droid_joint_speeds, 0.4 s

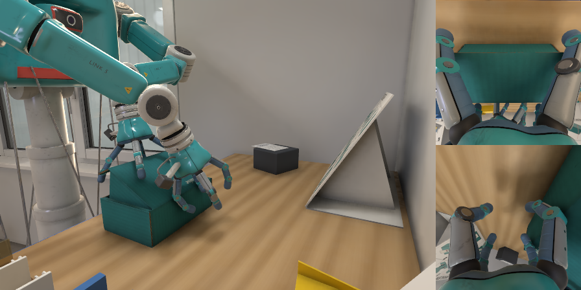R joints 70 8 -100 41 101 -31 -98, 564 -2 846, 26 37 -89, -77 64 4, 71, tips 0 -42 123, 44 0 123, 0 43 124, -42 0 123. L joints 58 10 -81 83 44 -79 41, 401 -16 878, 24 -1 -97, -66 73 -17, 126, tips 0 92 110, 94 0 109, 0 -88 114, -89 0 113. Torso joints 590. Base. Camera 829 -439 1057, -48 86 -20, 88 48 -2

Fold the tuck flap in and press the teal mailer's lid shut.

[0.00, 0.00, 0.00, 0.00, 0.00, 0.00, 0.00, 0.43, 0.000, 0.000, 0.000, -0.004, 0.000, 0.002, 0.000, 0.000, 0.000, 0.000, 0.000, 0.000, 0.01, -0.01, 0.01, -0.05, 0.01, 0.02, -0.04, 0.00, 0.000, 0.000, 0.000, 0.000, 0.000, 0.000, 0.000, 0.000, 0.000, 0.000, 0.000, 0.000, 0.000, 0.000, 0.000, 0.000]
